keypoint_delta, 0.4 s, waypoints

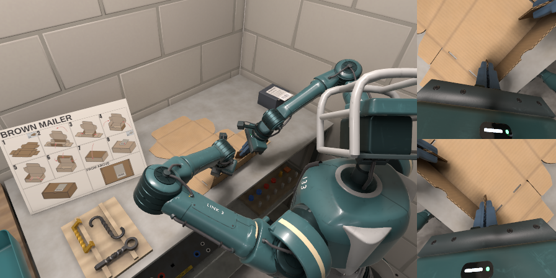R 135 770 778, -42 90 14, -13 -21 97, 2. L 29 772 682, -6 90 42, 93 20 -29, 2. Base. Camera 825, 0 67 74, 100 0 0

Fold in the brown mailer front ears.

R505502503495494520502497511 L496501496484494510491497501
